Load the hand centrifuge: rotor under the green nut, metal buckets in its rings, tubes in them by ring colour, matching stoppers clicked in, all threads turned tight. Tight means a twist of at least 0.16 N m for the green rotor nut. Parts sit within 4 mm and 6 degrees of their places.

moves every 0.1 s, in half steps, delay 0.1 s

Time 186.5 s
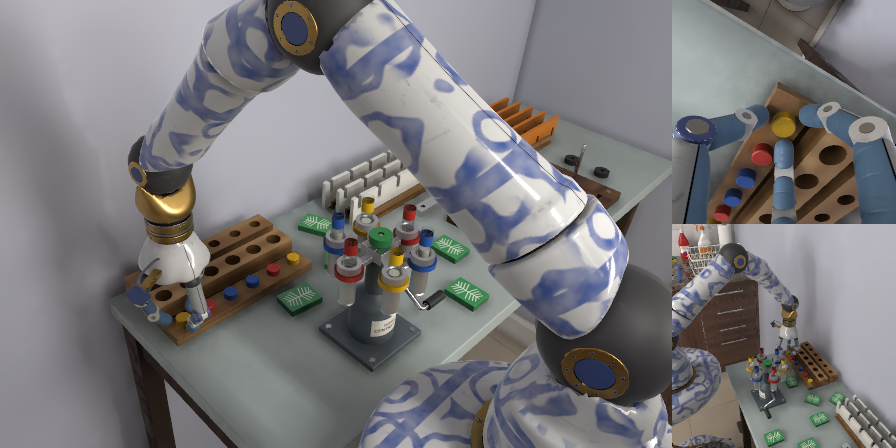C536 R456657401500600500430500571031t500477647i520512647m480512647e505538368

Rt500505500
Rt500505500i495497500m505497500
Rt500505500i495497500m505497500
Rt500503500i495497500m505497500
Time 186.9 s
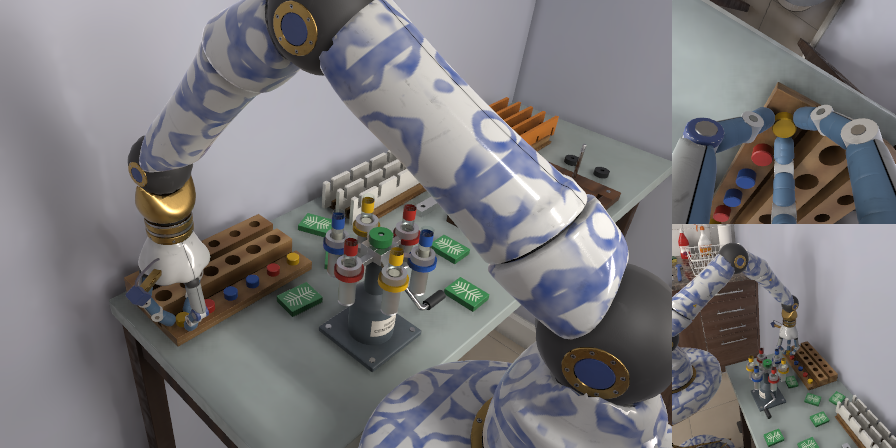C536 R456657401500600500430500571019t500483647i515509647m485509647e504538368

Rt500506497i492496496m508495496
Rt500515492i480489487m520489487
Rt500524485i470483476m530483476
Rt500525484i469482474m531482474
R500496500i470482475
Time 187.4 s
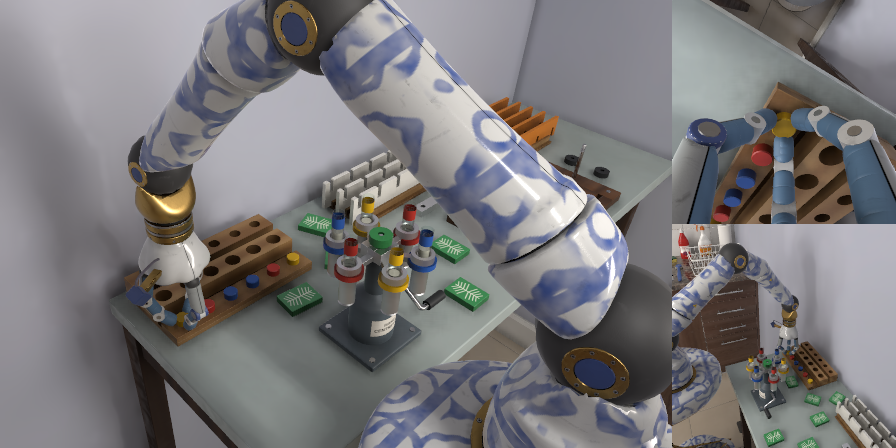C536 R456657401500600500430500571015t500485646i513508647m487507647e504538368

R500480500m530483475
R502460501
R507438498m530483476
R516420497
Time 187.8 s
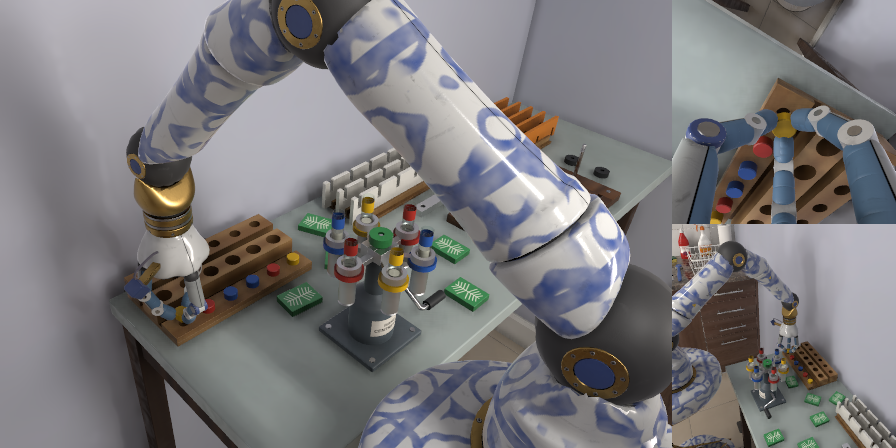C536 R456653401500600500429500571014t500485646i513508646m487507646e506536367

R529410496
R543410493
R562418489
R575428487
